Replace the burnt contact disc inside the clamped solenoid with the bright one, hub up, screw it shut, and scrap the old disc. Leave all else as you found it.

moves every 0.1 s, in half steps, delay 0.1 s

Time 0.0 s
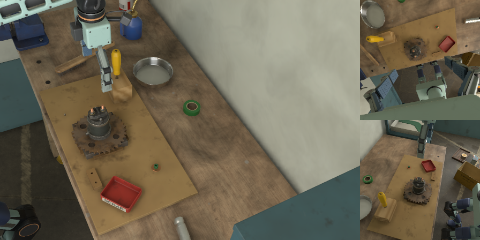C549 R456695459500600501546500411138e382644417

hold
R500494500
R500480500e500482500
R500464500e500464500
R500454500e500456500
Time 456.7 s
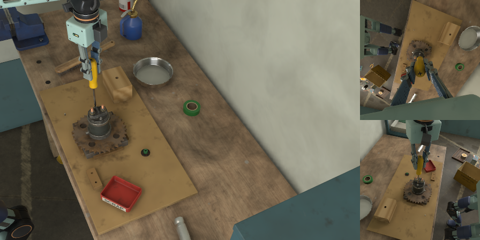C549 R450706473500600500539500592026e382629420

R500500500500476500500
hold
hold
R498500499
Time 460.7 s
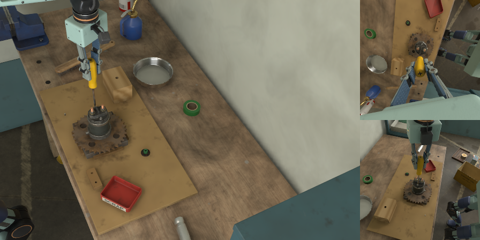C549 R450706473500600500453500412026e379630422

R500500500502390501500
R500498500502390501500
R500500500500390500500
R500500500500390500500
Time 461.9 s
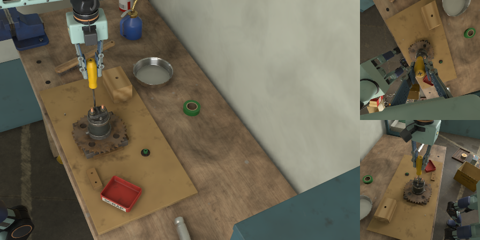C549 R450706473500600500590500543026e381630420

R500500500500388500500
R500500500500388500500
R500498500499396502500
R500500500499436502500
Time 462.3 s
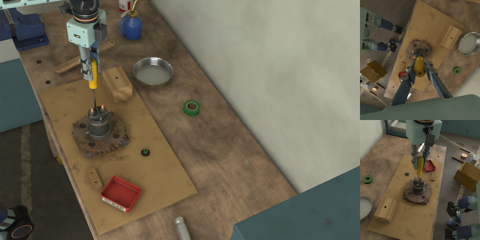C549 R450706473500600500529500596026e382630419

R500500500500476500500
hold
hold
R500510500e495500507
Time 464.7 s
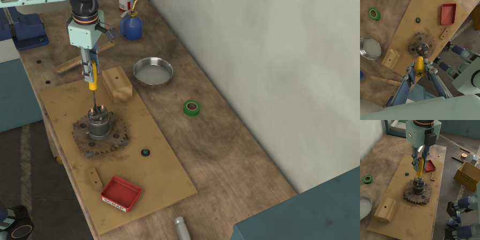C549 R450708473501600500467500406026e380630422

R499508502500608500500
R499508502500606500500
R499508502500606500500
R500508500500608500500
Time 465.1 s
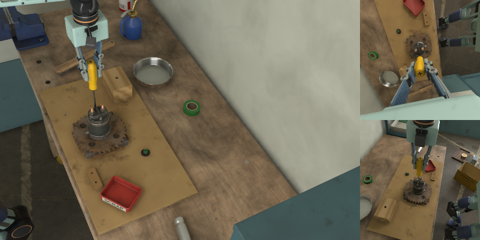C549 R450708473500600500410500457026e379630423

R499506502500598500500e494502510
R499498502500548500500
R499490502500486500500
R500488500502436501500
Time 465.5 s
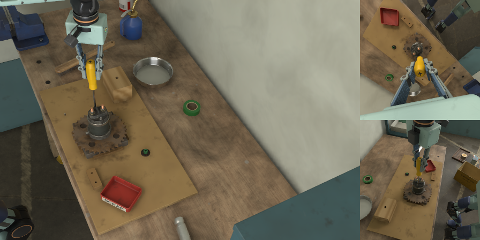C549 R450708473500600499400500505026e378630424

R501494498501404503500
R501500498499394502500
R500502500500390500500
R500500500502388501500
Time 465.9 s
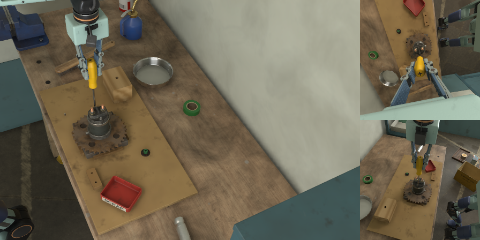C549 R450707473500600500421500439026e379630423

R500498500501390503500
R502500501499390502500
R500500500500390500500
R500500500500388500500
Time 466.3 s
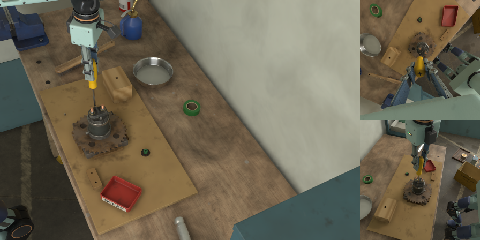C549 R450707473500600500492500400026e380630422

R500500500500388500500
R500500500499390502500
R500500500501390503500
R500500500502388501500
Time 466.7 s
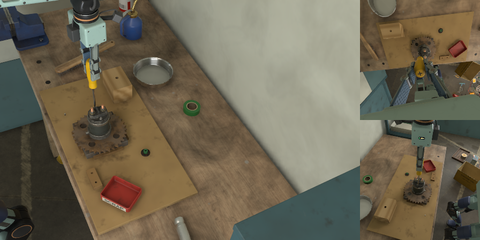C549 R450707473500600500569500427026e380630421

R500500500500390500500
R500498500500388500500
R500500500499388502500
R500500500500390500500
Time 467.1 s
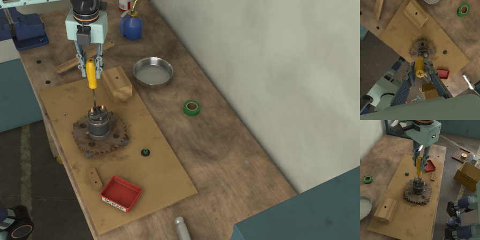C549 R450707473500600500600500502026e381630420

R500500500502388501500
R500498500502390501500
R500500500500388500500
R500500500500388500500
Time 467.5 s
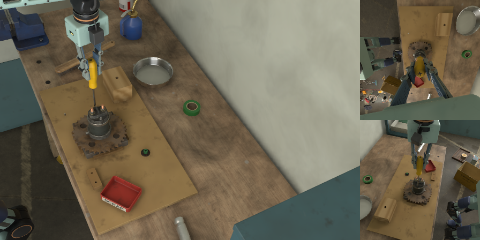C549 R450707473500600500565500576026e382630419

R500500500500398500500e499500504
R500500500500436500500
R497500501500476500500
hold
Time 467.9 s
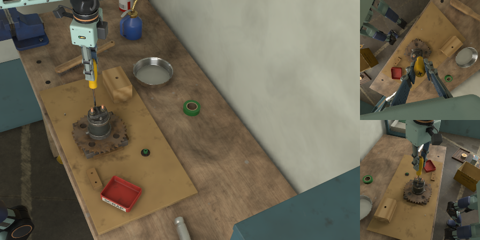C549 R450707474500600500511500599026e382630419

hold
R501500498
R501502496
R501510498
R500514500500508500500
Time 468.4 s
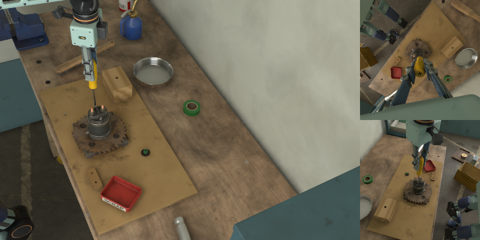C549 R450707473500600500510500599026e381630419

R500510500500544500500
R500508500500582500500
R500508500500602500500
R499508502498606499500
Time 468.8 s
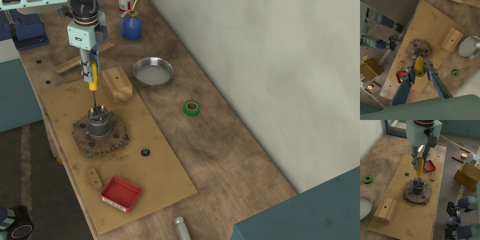C549 R450708473500600501541499591026e381629419

R499508502497606501500
R500508500499608502500
R500508500500608500500
R500508500500606500500
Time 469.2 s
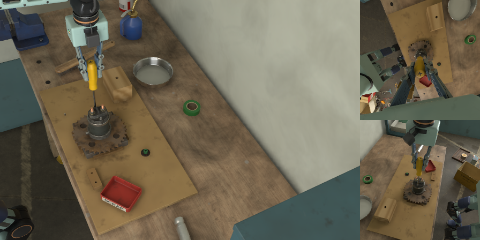C549 R450708473500600500594500535026e381630420

R499508502498606499500
R499508502498606499500
R500508500500606500500
R500508500500606500500
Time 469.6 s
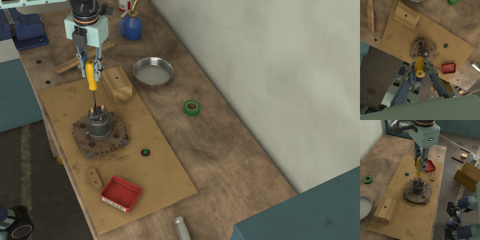C549 R450708473501600500591499458026e380630421

R499508502500606500500
R499508502500606500500
R500508500500606500500
R500508500500608500500
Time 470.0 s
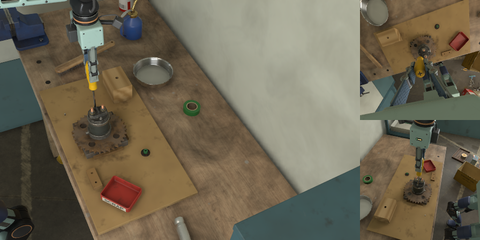C549 R450708473501600500535500406026e380630421

R499508502500606500500
R499508502500606500500
R499508502500608500500
R501508503500606500500
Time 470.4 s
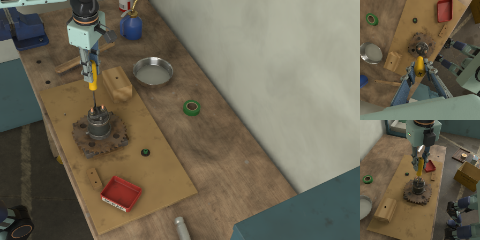C549 R450708473500600500457500410026e380630422

R500508500500608500500
R500508500500606500500
R500508500500606500500e492500510
R499506502500598500500
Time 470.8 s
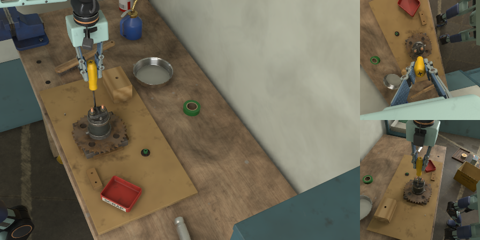C549 R450708473500600500406500466026e379630423

R499498502498548499500
R499490502500488500500
R500490500500436500500
R500494500500404500500
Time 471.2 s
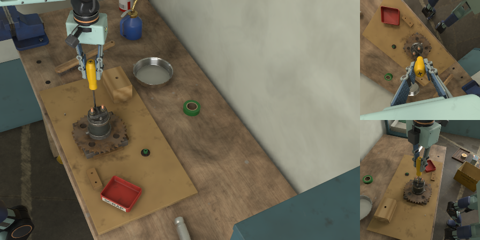C549 R450708473500600500400500501026e378630424

R499498502499392502500
R500500500501390503500
R500500500501390503500
R500500500500390500500
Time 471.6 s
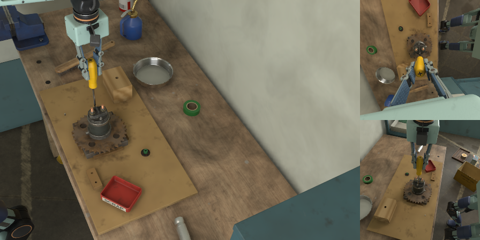C549 R450707473500600500428500431026e379630423

R500500500500390500500
R500500500502388501500
R500500500501386503500
R498500499500388500500
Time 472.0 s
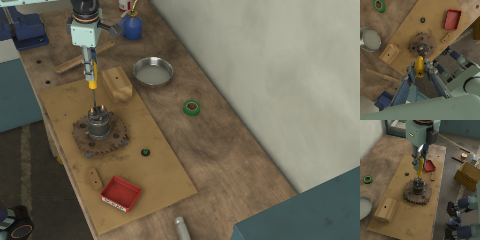C549 R450707473500600500503500400026e380630422

R500500500500390500500
R500498500500388500500
R500500500499390502500
R500500500500388500500
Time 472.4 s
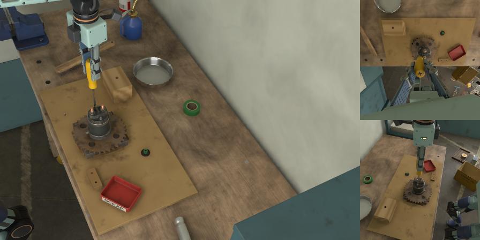C549 R450707473500600500576500435026e380630421

R500500500502388501500
R501500498502388501500
R500500500500388500500
R500500500500388500500
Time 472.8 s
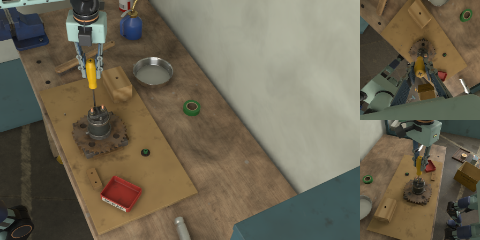C549 R450707473500600500599500512026e381629420

R500500500500388500500
R500500500500388500500
R500500500500388500500
R500498500499398502500
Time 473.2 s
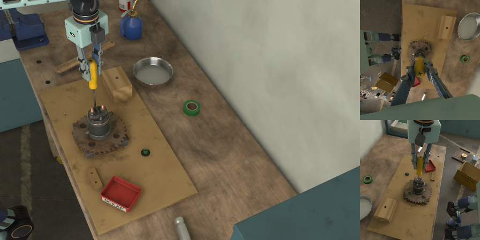C549 R450707473500600500557500582026e382629419

R500500500499436502500e498502506
R500500500
hold
R501498498501500498500
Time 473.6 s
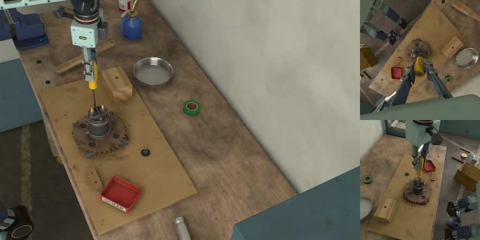C549 R450707473500600500511500599026e382630420

hold
R500500500500500500500
R500502500
R500510500
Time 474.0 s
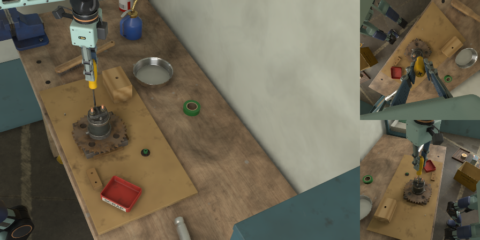C549 R450707473500600500511500599026e381630419

R500516500500506500500
R500512500500544500500
R500508500500584500500
R500508500500602500500
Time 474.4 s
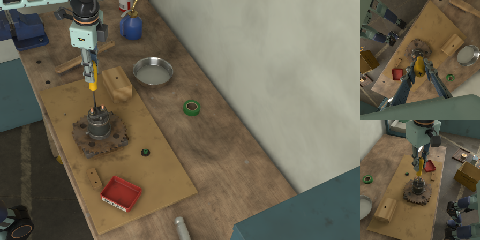C549 R450708473500600500524500597026e382630420

R500508500500606500500
R499508502500606500500
R499508502500606500500
R499508502500606500500
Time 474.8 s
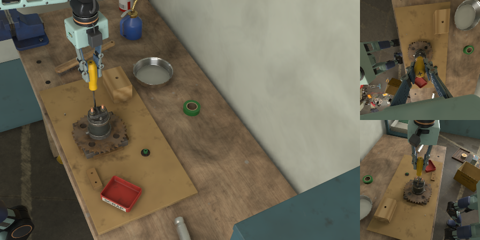C549 R450708473501600500585499553026e381630420

R499508502499606502500
R499508502499608502500
R499508502500606500500
R497508501500608500500
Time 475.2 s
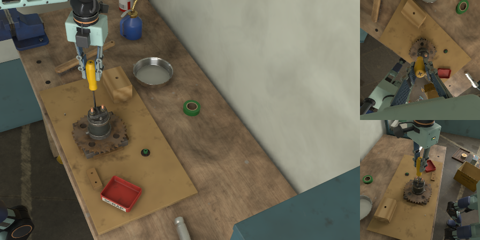C549 R450708473500600500597500477026e381630421

R499508502500606500500
R500508500500606500500
R499508502500606500500
R500508500500608500500
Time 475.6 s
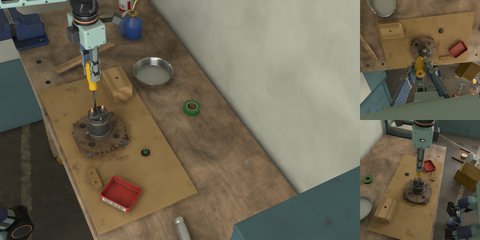C549 R450708473501600500552499415026e380630421

R499508502500606500500
R500508500502608501500
R500508500500606500500
R499508502500606500500
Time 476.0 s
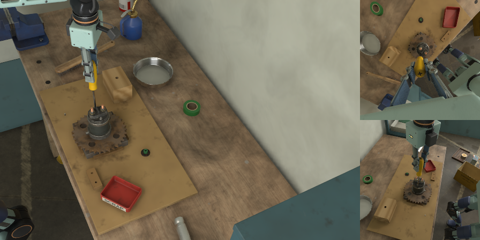C549 R450708473501600500475500403026e380630422

R499508502500608500500
R500508500500606500500
R500508500500606500500
R499508502500606500500
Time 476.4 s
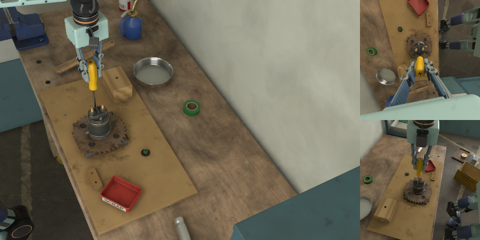C549 R450708473500600500414500449026e379630423

R499506502500596500500e494500510
R499498502500546500500
R499490502500488500500
R500490500502436501500
